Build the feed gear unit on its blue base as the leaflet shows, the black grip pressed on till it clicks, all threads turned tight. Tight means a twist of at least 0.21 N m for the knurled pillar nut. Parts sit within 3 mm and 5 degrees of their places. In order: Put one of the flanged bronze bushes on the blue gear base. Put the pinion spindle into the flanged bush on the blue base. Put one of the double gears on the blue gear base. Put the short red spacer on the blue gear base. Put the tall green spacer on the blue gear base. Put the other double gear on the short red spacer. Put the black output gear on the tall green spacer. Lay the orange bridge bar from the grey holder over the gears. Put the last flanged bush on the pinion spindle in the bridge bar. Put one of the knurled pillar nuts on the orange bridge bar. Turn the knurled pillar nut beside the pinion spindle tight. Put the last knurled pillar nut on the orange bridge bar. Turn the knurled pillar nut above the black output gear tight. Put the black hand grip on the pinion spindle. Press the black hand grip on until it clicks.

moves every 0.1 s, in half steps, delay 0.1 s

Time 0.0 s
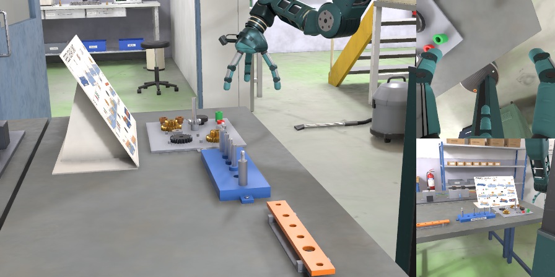C516 R529582673497600501583502555148t500416653i573542653m427542653e582533628

hold
R499498499504500504500t500506500i495497500m505497500
R496494496512500510500t500512500i490494500m510494500
R493492493519502518500t500511500i490494500m510494500
R492490491526502525500t500509500i491495500m509495500
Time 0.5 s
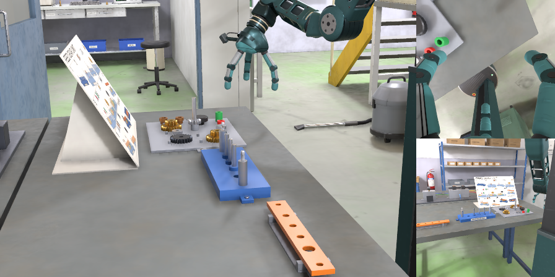C516 R528581672490599509584504555130t500427653i563537653m437537653e585537623

R491488490529502528500t500506500i491495500m509495500
R485484489527502527500t500505500i491495500m509495500
R479480489519500521500t500505500i491495500m509495500
R475476488508500512500t500507500i491495500m509495500
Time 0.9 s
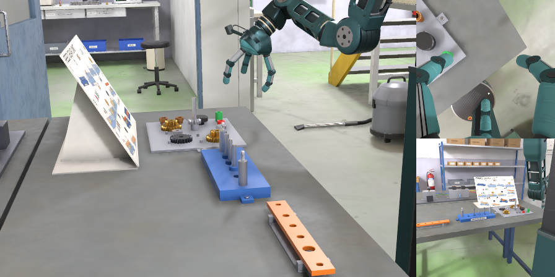C516 R524577670472592527583509555109t500434653i553531653m447531653e592543613

R472474488500502506500t500508500i490494500m510494500
R469472487498502504500t500508500i490494500m510494500
R468470486498502504500t500508500i490494500m510494500
R468470486496502504500t500508500i490494500m510494500
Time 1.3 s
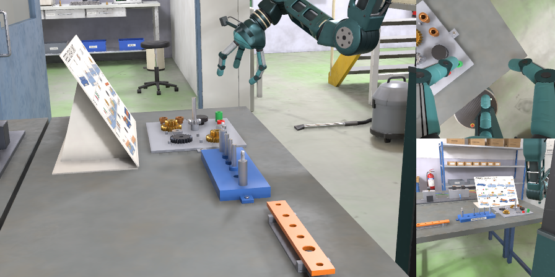C516 R517571668469591527583512554084t500444653i541524653m459524653e590542613

R468470486496502504500t500508500i489494500m511494500
R468470486497502503500t500510500i489494500m511494500
R468470486498504504500t500512500i489493500m511493500
R468470486497504506500t500512500i490494500m510494500
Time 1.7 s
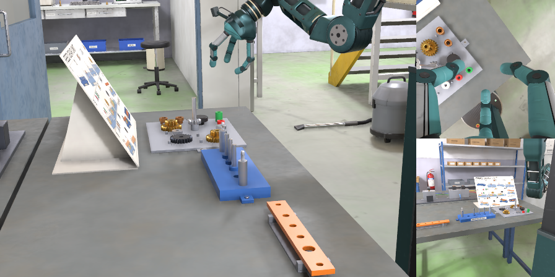C516 R509563664466591526584517551052t500459653i527515653m473515653e585541614

R468470486496502504500t500513499i495497499m505497499
R469468487497502503500t500513499i496498499m504498499
R469470485497502503500t500504499i493496498m507496498
R468470486496504504500t500513495i479488490m521488490
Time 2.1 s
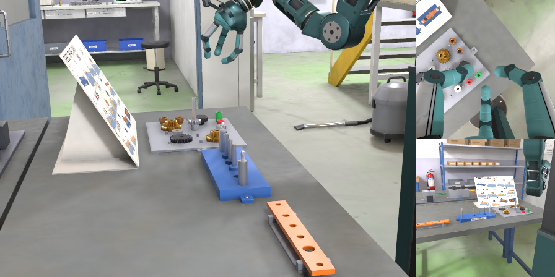C516 R503557661465590524585519550035t500471652i521512652m479512652e581539616

R468470486496504504500t500504500i500500501m500500501
R468470486498502504500t500501502i506504503m494504503
R468470486498502504500t500499501i504502502m496502502
R468470486496504504500t500500501i505503501m495503501
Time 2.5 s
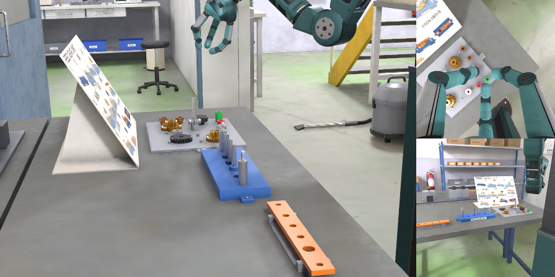C516 R496551658463590523585523547028t500475652i518511652m482511652e576536617

R467470484496504504500
R467472484497504503500
R468472486496504504500
R468472486496504504500
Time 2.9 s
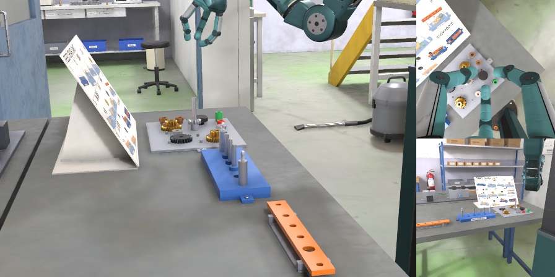C516 R488543655461590521586527543032t500475653i521512652m479512652e571533617

R468470486497504506500
R468472486497504503500
R469474485497504503500
R471476486496504504500
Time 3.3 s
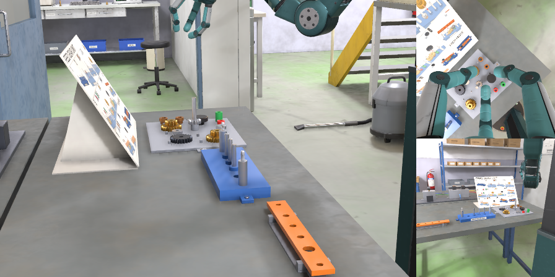C516 R481538652460589520587530540033t500475653i521512652m479512652e565530618

R474480489494504500500
R475484490493502493500
R479486492491502487500
R482490492491502484500
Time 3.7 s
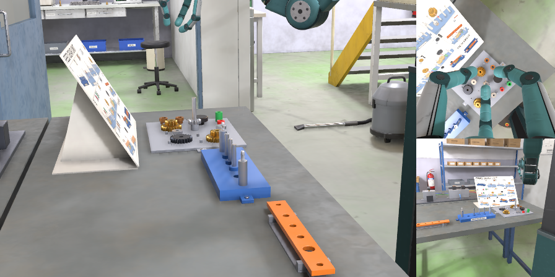C516 R476534650464592516589528536033t500475653i521512652m479512652e558524619

R486494494492502486500
R490500495495502488500
R496502498496502493500
hold
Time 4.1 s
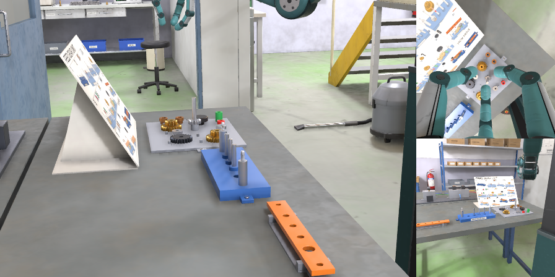C516 R474534648473596512592521534033t500475653i521512652m479512652e554519620

hold
hold
hold
R500504500
R500514500e500514500
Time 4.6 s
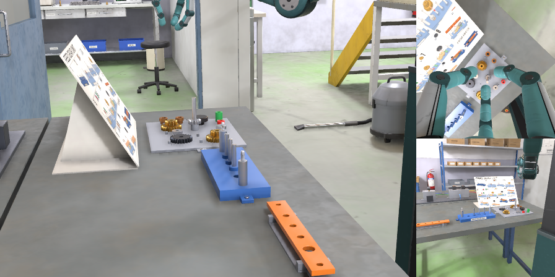C516 R474534649473596512592522534033t500475653i521512652m479512652e554519620

R500526500e500528500
R500536500e500538500
R499546499e501544499
R499554499e503548497
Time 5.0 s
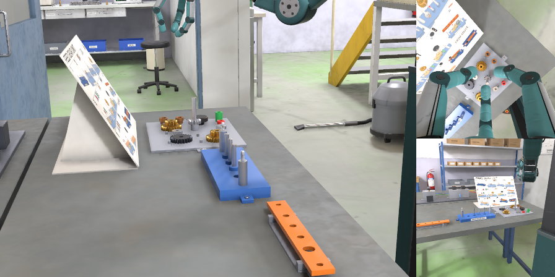C516 R474541649473596512592522534033t500475653i521512652m479512652e554527620

R500548500e501544499
R500540500e500540500
R500538500e500540500
R500538500e500540500
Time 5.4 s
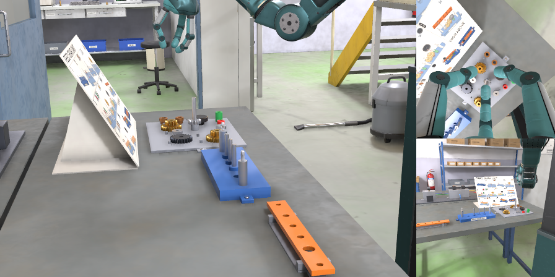C516 R474552649473596512592522534033t500475653i521512652m479512652e554537620

R500540500e500540500
R500540500e500540500
R501538499e500540500
R501538499e500540500
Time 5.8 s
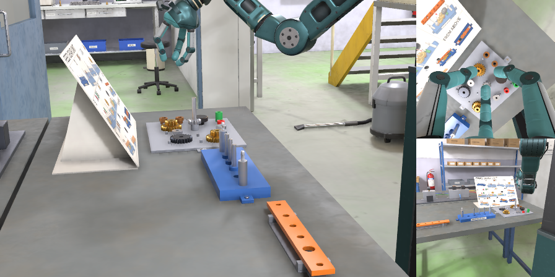C516 R474561649473596512592522534033t500475653i521512652m479512652e554546620

R500538500e500540500
R500540500e500540500
R500536500e499538501
R500526500e497534503
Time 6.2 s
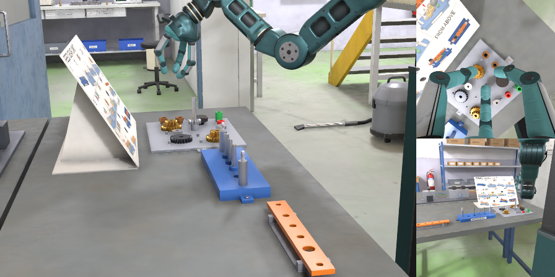C516 R474569648473596512592522534033t500475653i521512652m479512652e554554620

R500512500e497520503
hold
hold
hold
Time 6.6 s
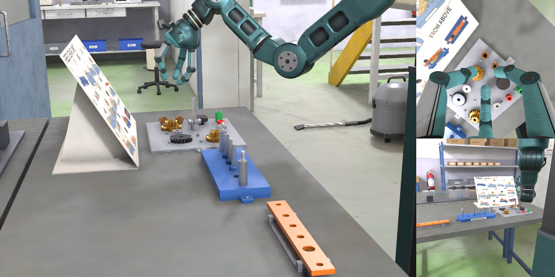C516 R474571649473596512592522534033t500475653i521512652m479512652e553557620

hold
R491520502497502494500
R483540508492506488500
R473558512488512481500
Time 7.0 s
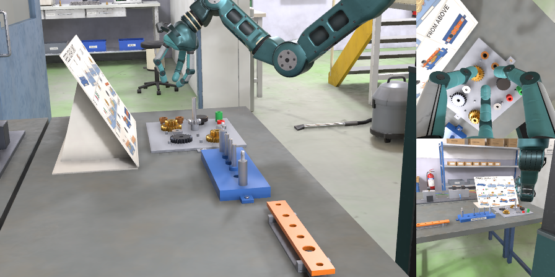C516 R472576649478597510593518531033t500475653i521512652m479512652e552555621

R467568514485514475500
R470570512488514475500
R475566512491512478500
R483558508494510484500
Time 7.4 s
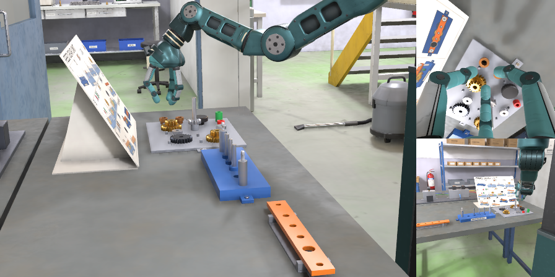C516 R467591652497600502598503520033t500475653i521512652m479512652e544543624

R491548505
R497542500499502499500
R500534500
R500520500
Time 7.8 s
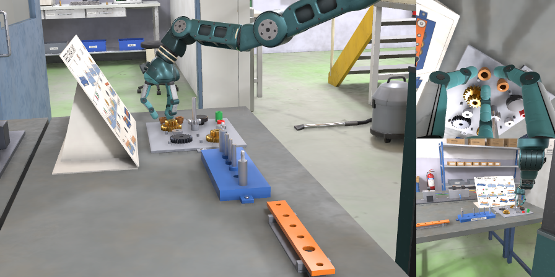C516 R466600652501600500598500518033t500475653i521512652m479512652e541537625

hold
R500502500
hold
Rt500501500
Rt500505500i496498500m504498500
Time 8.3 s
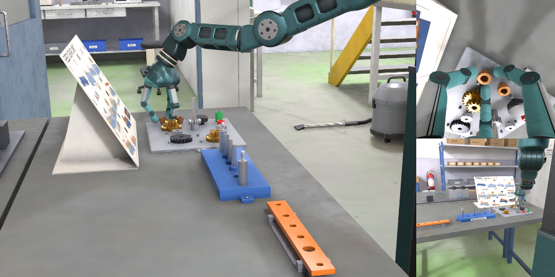C516 R466601652500600500598500518032t500476653i521512652m479512652e541537625

Rt500505500
Rt500505500i496498500m504498500
Rt500505500i496498500m504498500
Rt500505500i496498500m504498500
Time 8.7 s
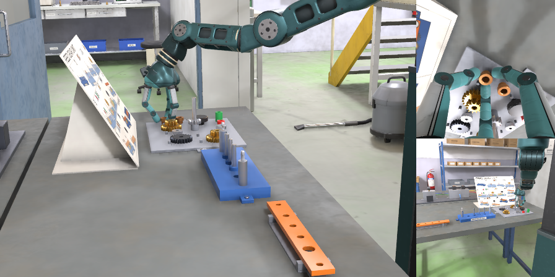C516 R466601652500600500598500518022t500482653i517510652m483510652e541537625

Rt500501500i496498500m500500501
Rt500504498i496498498m504497498
Rt500509495i490494494m511494494
Rt500514493i485491491m517490490
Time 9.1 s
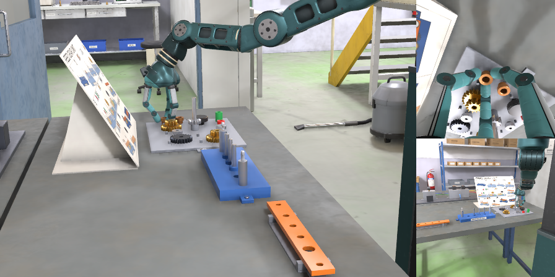C516 R466601652500600500598500518019t500483653i516509652m484509652e541537625

hold
hold
R500498500
R500490500e500490500
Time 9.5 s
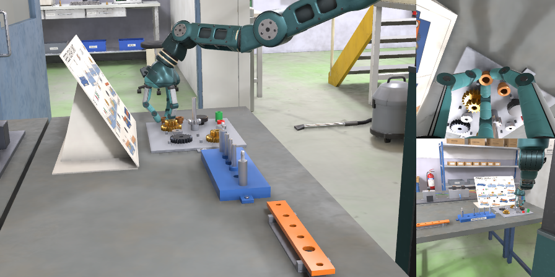C516 R466601652500600500598500518018t500484652i515509652m484509652e541537625

R500474500e500476500
R500460500e500464500
R501450499e501462499
R501448499e501460499
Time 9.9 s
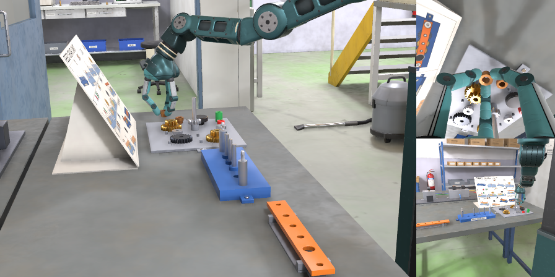C516 R465593652500600500598500518018t500484652i515509652m484509652e541531625

R501454499e500458500
R500456500e500458500
R500462500e500460500
R500462500e500460500
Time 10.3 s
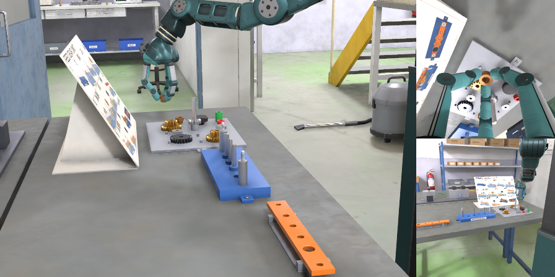C516 R466583652500600500598500518018t500484652i515509652m484509652e541522625

R500460500e500460500
R500464500e500460500
R500478500e499462501
Re500480500
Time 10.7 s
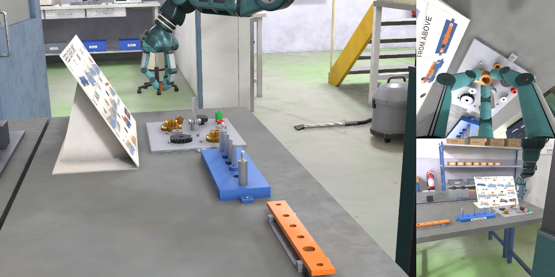C516 R466576652500600500598500518018t500484652i515509652m484509652e541513625

hold
hold
hold
hold
R505498487504498507500
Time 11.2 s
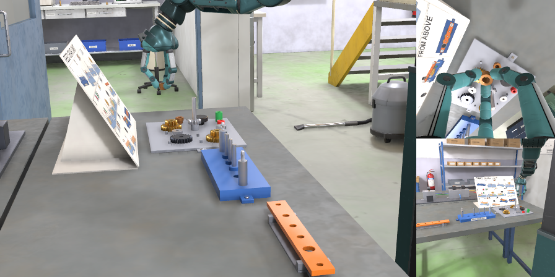C516 R466577652500600500598500518018t500484652i515509652m484509652e541513625

R511500474506496516500
R519502461508494520500
R523500449510492526500
R528500439512490530500
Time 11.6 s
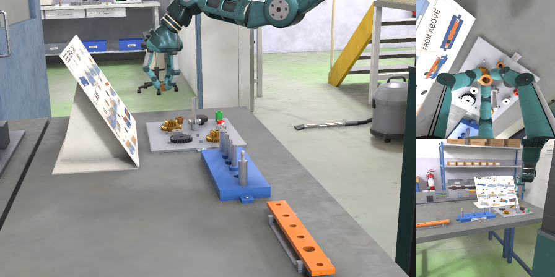C516 R468576645485599506596514522018t500484652i515509652m484509652e553533616

R533500429513488532500
R538498411511486533500
R542500396509482530500
R544500389505478517500
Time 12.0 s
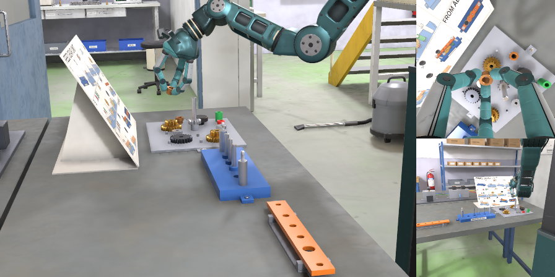C516 R476576626460591511588534535018t500484652i515509652m484509652e572551603

R543498390501478504500
R541500391499476499500
R541500394500474497500
R541500394500474497500m515490491
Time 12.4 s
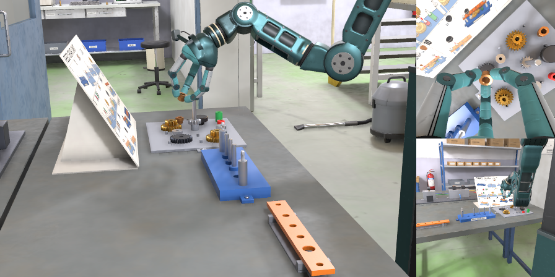C516 R484576604457590506580535548018t500484652i515509652m484509652e583556595

R541500391499474496500m515490491
R541500391499472496500m515490491
R541500391500470497500m515490491
R543502393500470497500m515490491
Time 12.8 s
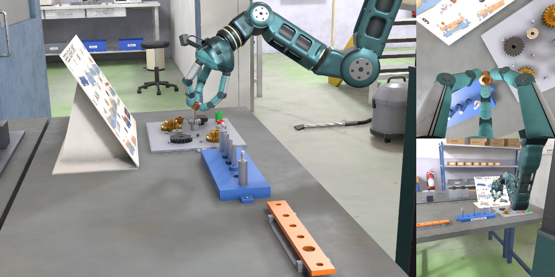C516 R495576577460591496568533566018t500484652i515509652m484509652e589558589

R543502393500470497500m515490491
R543504393500470497500m515490491
R541504391500468492500m515490491
R538504391505468479500m515490491
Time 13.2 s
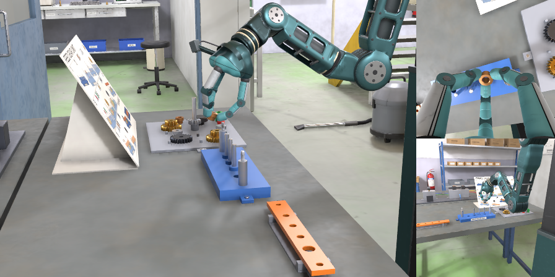C516 R503577556463592490554531578018t500484652i515509652m484509652e591559585

R534504395511470471500m515490491
R528506409516474464500m515490491
R523508427517480462500m515489491
R518510448514486468500m515489491
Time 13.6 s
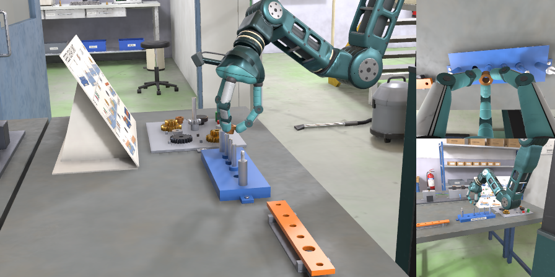C516 R511578535487599493541511591018t500484652i515509652m484509652e578554575

R511510468511490479500m515489491
R506504486505496490500m515489492
Rm515489492
Rm515489491
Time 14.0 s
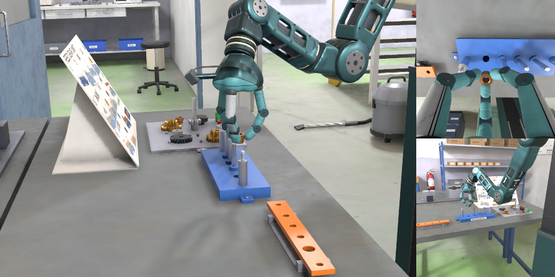C516 R514580529501600500536500593018t500484652i515509652m484509652e573551571

Rm515489491
Rm515489491
Rm515489491
R497512500m515489491
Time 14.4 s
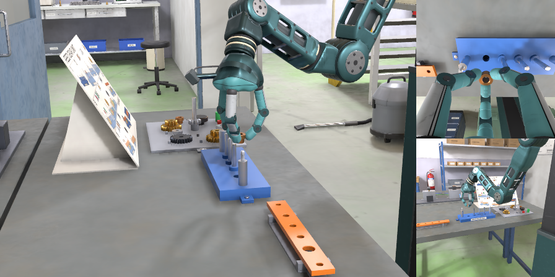C516 R513580529501600499536500593018t500484652i515509652m484509652e573551571

R494528500m515489491
R496544501m515489491
R496554501m515489491
R497556500m515489491
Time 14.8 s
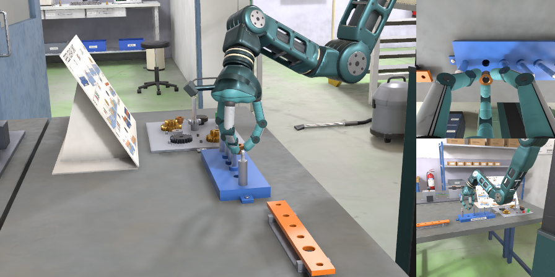C516 R512589529501600500537500593018t500484652i515509652m484509652e575552572

R500554500m515489491
R503544500m515489491
R500528500m515489491
R499512499m515489491
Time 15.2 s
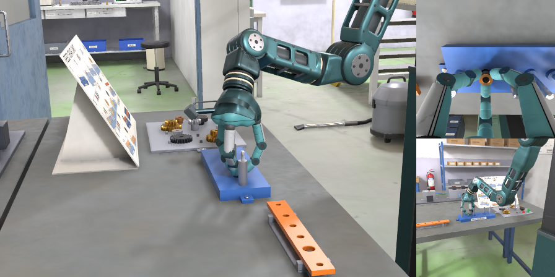C516 R512599529501600500536500593018t500484652i515509652m484509652e577553573

R500504500m515489491
Rm515489491
Rm515489491
Rt499511495i487493494m513490492
R500498500t500505498i494497498m506495497
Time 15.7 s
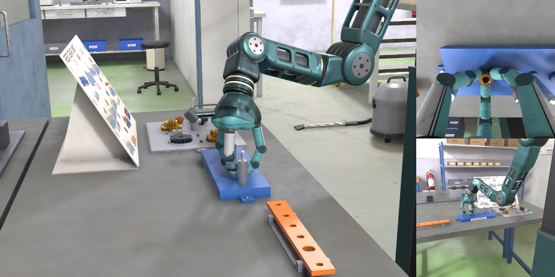C516 R512599529501600499536500593018t500484652i515509652m484509652e577553574

Rt500499500i501500500m500500501
R500498500t500499500m499501500
R500496500t500499499i501501499m499501499
R500484500t500498499i501501499m498501499
